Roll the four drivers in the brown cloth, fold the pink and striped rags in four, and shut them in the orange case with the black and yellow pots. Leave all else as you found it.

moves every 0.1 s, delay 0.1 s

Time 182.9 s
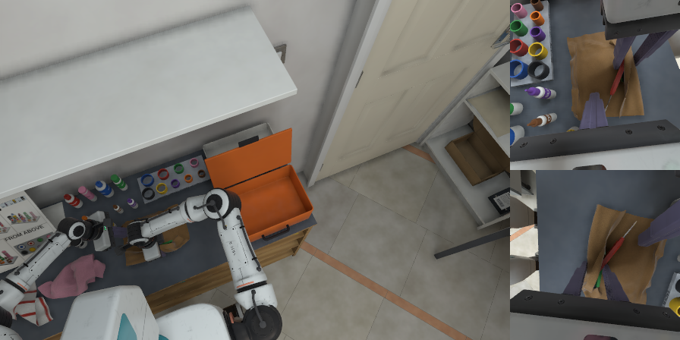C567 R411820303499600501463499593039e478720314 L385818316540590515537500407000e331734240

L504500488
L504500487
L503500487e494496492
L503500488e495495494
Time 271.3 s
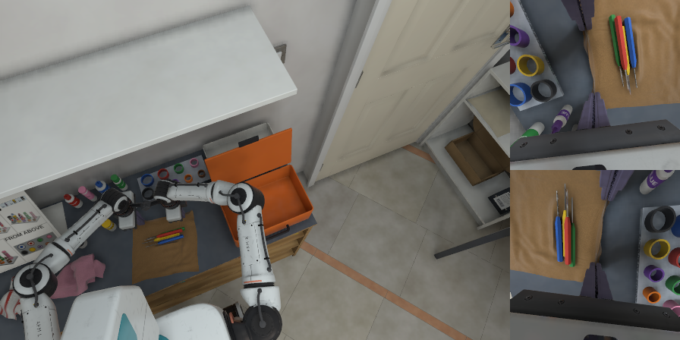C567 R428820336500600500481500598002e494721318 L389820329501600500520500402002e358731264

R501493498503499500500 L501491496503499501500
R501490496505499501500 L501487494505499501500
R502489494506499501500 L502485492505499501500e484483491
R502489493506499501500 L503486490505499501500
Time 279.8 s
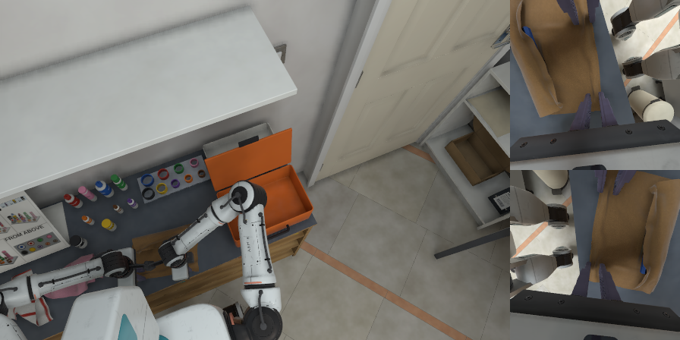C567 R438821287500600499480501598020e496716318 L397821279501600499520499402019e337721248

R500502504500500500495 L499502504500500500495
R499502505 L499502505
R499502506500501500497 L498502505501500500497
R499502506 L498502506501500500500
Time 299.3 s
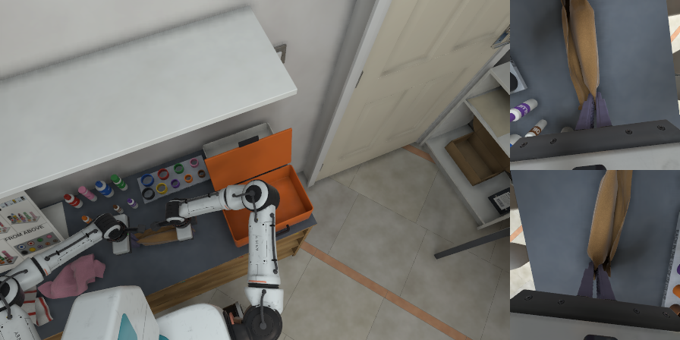C567 R438821320499600500477500597007e505718319 L388821308501600500523499403006e344723255

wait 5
R501499500 L499500500
R501497500 L500498500
R501495499 L500495499
R500493499 L500493499
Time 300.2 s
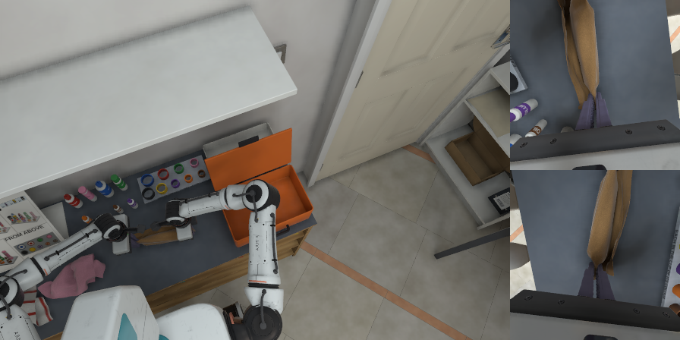C567 R438820320499600500477500597006e505718319 L388821308501600499523499403006e344723255

R500491499 L499491499
R501490498 L500490498
R501490497 L501490497
R501489496 L501489496
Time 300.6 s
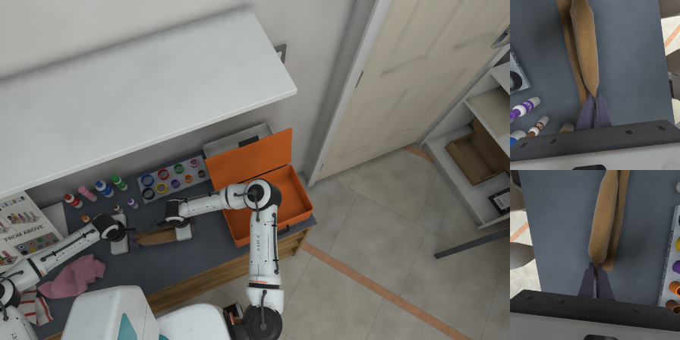C567 R439817319499600500477500597006e506716319 L388817307501600500523499403006e343721254

R501488495 L501488494
R502487494e501489499 L501487493e498488496
R502486492 L501486492
R502486492 L501486492
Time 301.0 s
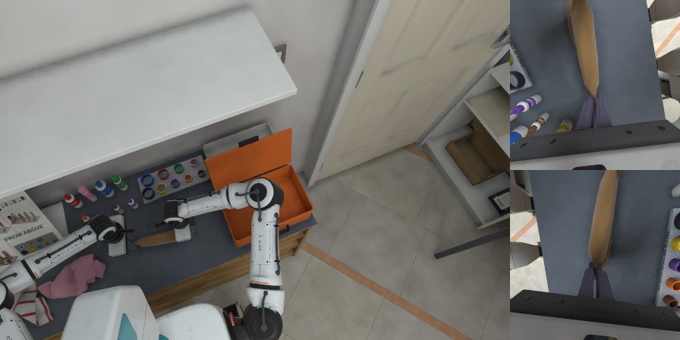C567 R439811316499600500477500597006e507712318 L388811304501600500523500403006e341717252

R502489493 L501489493
R501492495 L501492495
R501496497
L500499499
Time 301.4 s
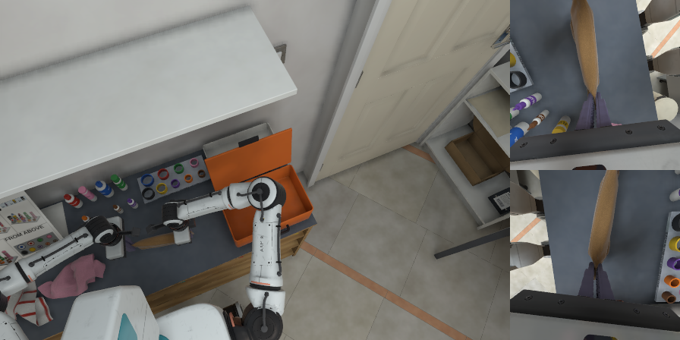C567 R440807314499600500477500597006e509709318 L389807302501600500523499403006e340714250

hold
hold
hold
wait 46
R500503500497500499500 L500503500498500500500
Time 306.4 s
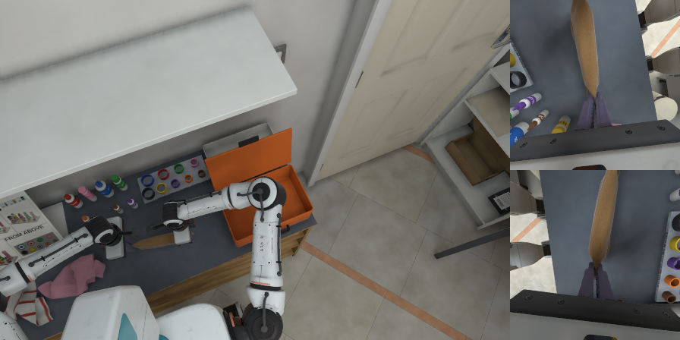C567 R440807314499600500477500597006e509709318 L389807301501600500523499403006e340714250

R500506499495500498500 L500506499495500499500
R500509499492500498500 L500509499492500498500
R500509499490500498500 L500510499491500498500
R500509501491500498500 L500509501492500499500
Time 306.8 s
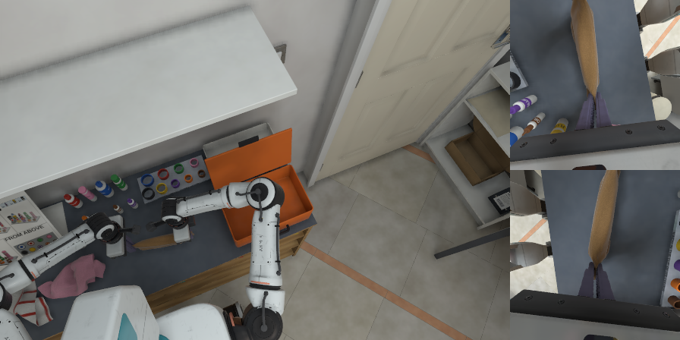C567 R440809313502600493477507597006e507712318 L389809301503600493523492403006e341717252

R500508503494500499500 L499507503493500499500
R499506506497500500500 L498506507
R498504509 L498505509
R498504511501500500500 L498504511
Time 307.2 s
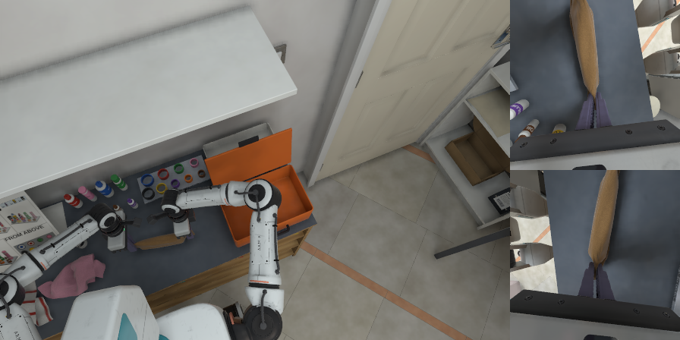C567 R439813315503598483477517596006e506717319 L389813303505598483523482404006e345721256

R498504512502500500500 L497504511502500501500
R498504512503500500500 L497504512503500501500
R498503512504500501500e496497500 L497503512505500501500
R498504512505500501500 L497504512505500501500
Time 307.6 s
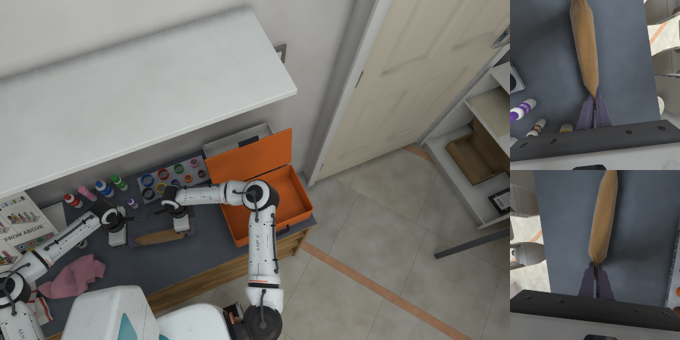C567 R438814320503599485477515596006e504718319 L387815308504599485523485404006e347723258

R497504512505500501500 L497504511505500501500
R498505511506500501500 L497506511505500501500e501499500
R498506511506500501500 L497506511506500502500e500498500
R498507510506500501500 L498507510506500502500
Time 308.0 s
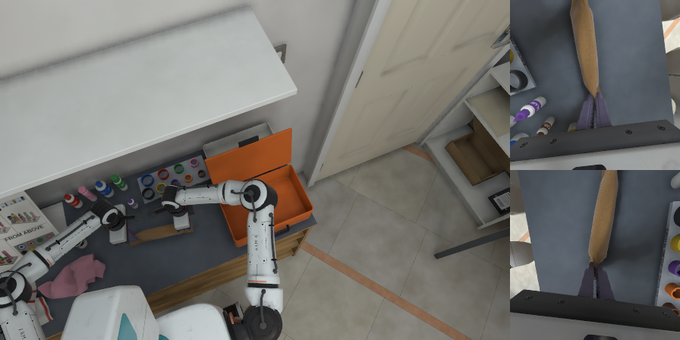C567 R437817325502600493477507597006e503717319 L386817312502600492523492403006e348723258

R498508508505500501500 L499508508505500501500
R499507505503500501500 L499507505503500500500
R500505503 L499505503
R500503502
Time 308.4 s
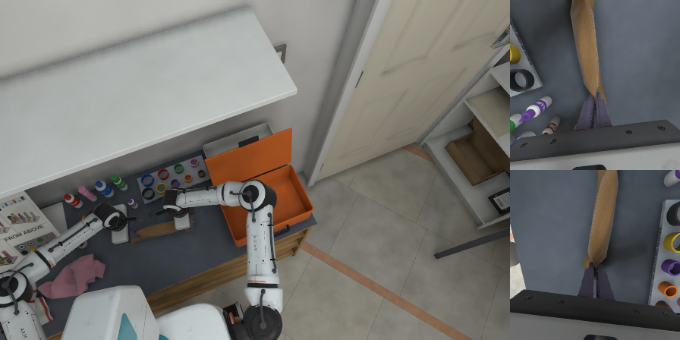C567 R436820328500600500477500597006e503718319 L386820316501600499523499403006e348724258

hold
hold
L499501500
hold
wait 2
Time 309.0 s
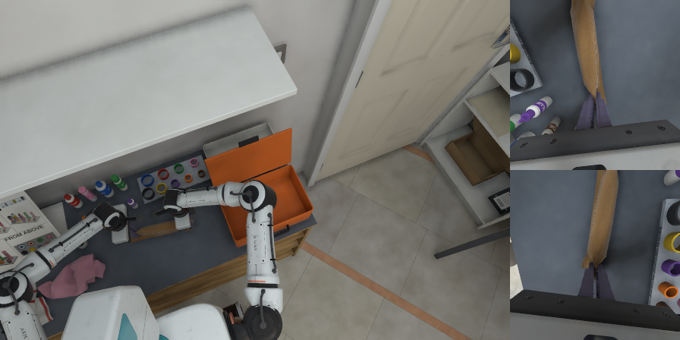C567 R436820328500600500477500597006e503719319 L385820316501600500523499403006e348724258

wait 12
R500500500500500500508 L500500500500500501510
L500500500500500501508
hold
hold
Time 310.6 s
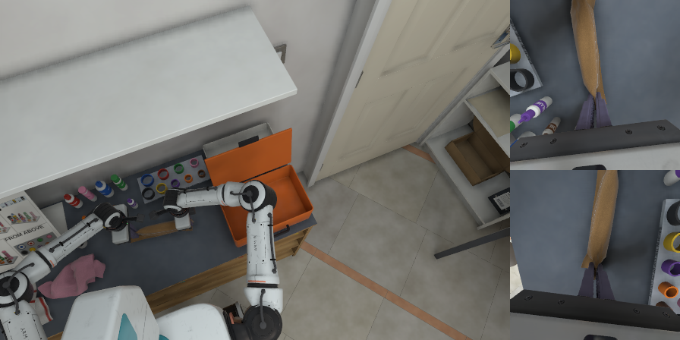C567 R436820328500600500477500597010e503719319 L385820316500600500523499403006e348724258

hold
hold
hold
L500500500
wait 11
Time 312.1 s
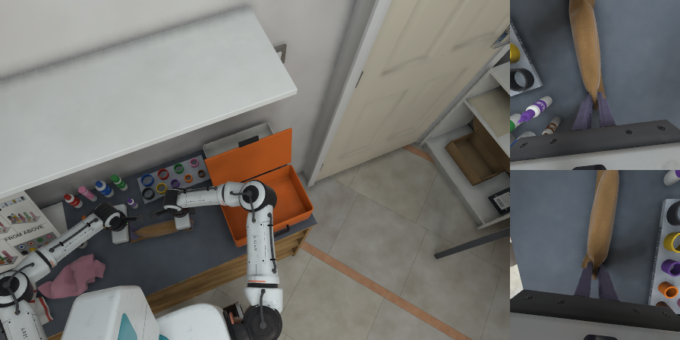C567 R436820328500600500477500597014e503719319 L385820316500600500523499403014e348724258

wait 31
R500500500500500500510 L500500500500500500510
R501500498 L500500498
R501500496500500500516 L501500496500500500516
R501500495 L501500495
R501500496 L501500496
R501501498 L501501498
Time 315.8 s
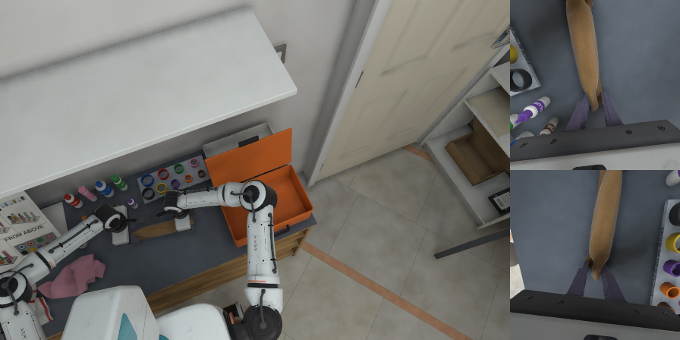C567 R437820327500600500477500597030e503719319 L386820315500600500523500403030e347724257

R500502499 L500502500
R500503500 L500503500
R500503500500500500494 L500503500500500500494
R500502501 L500502501
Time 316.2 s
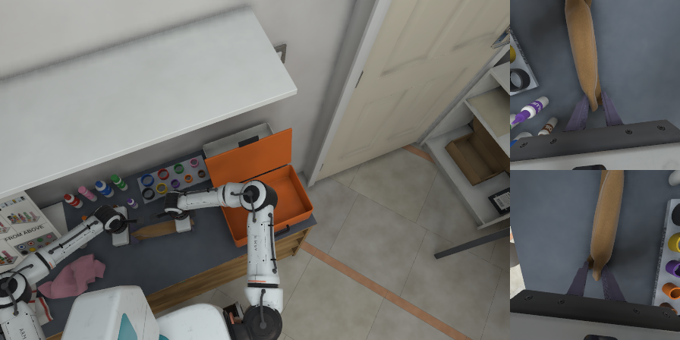C567 R437821326500600500477500597030e503719319 L386821314500600500523500403030e347724257

R500502502 L500502502
R499502503500500500494 L500502503
L500501504
R499501503500500500494 L499501504501500499494
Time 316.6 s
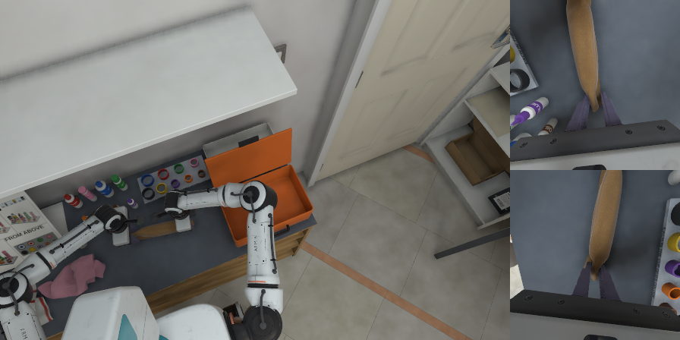C567 R437821327500600500477500597018e503719319 L386821315500600499523499403024e348725258

R499501504 L499502504
R499502503500500500496 L499501503500500500494
R500502503 L499501504
R500502503500500500497 L499502503501500500496
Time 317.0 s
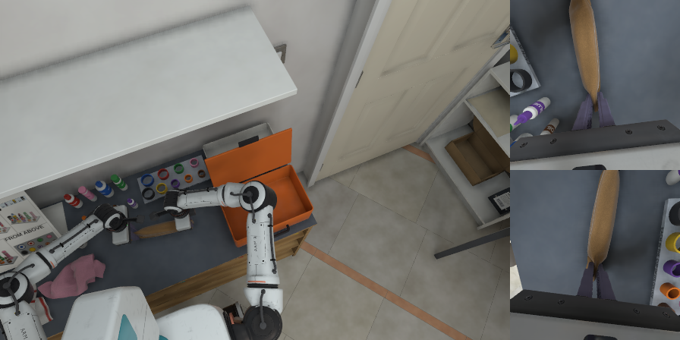C567 R436821328500600500477500597009e503720319 L386821316501600499523499403013e348725258

L499501502501500500500
L499501501500500500497
hold
R500502502500500500497
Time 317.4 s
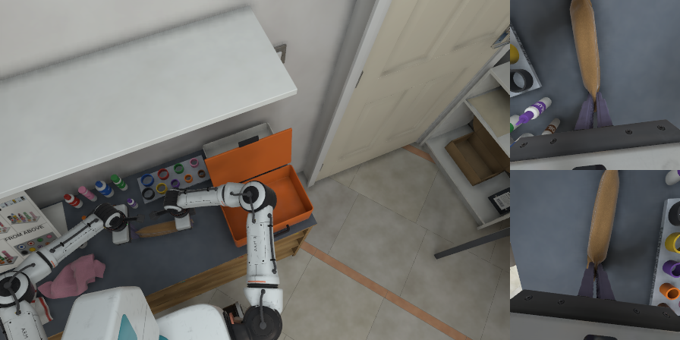C567 R436821328500600500477500597007e503720319 L386821316501600499523499403008e348725258

R500501502
R501499501 L499500501501500500497
R501497501 L499497501501500500504
R500494501 L498493501500500500504
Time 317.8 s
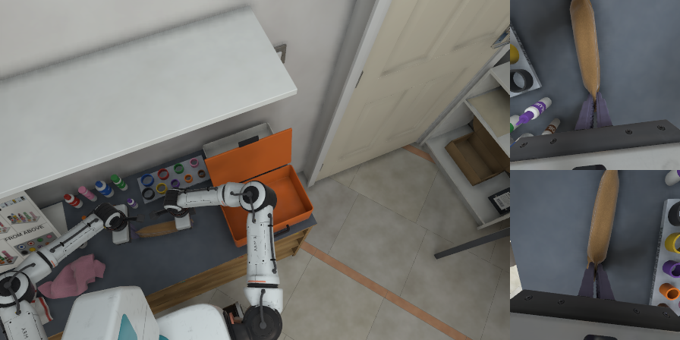C567 R436821328499600499477501597006e503720319 L386821316501600500523499403007e348725258

R500490500 L499490500500500501504e500491501
R501487499 L500488498e499488498
R501485496 L501485496500500500500
R502483493 L501483493
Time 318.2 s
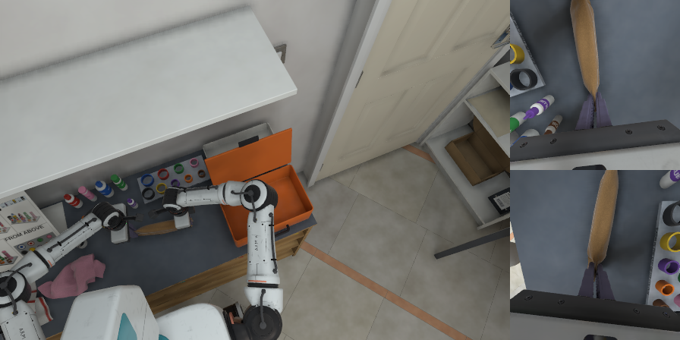C567 R436817328499600500477500597006e504717319 L386817316500600500523500403006e347722258

R502483492e504485498 L501483491
R502486492e501489499 L501486492
R501490494500500499500 L501491494
L501495498
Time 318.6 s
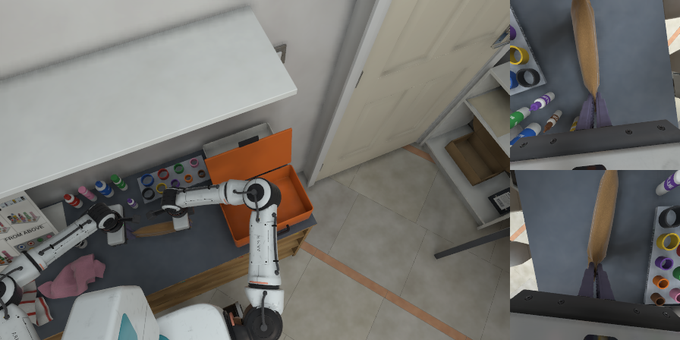C567 R437810325499600500477500597006e506712318 L386811313501600500523500403006e345718255

L500499499
hold
hold
hold
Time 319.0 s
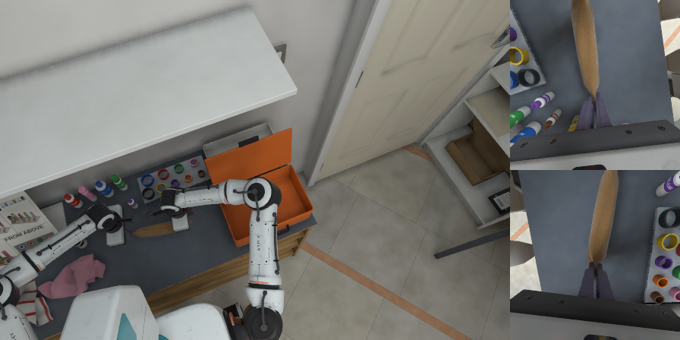C567 R437809325500600500477500597006e506712318 L386809312501600500523500403006e344717255

R501493496 L501493497
R502485492 L501485492
R503476488 L502477488
R503472486 L503473486
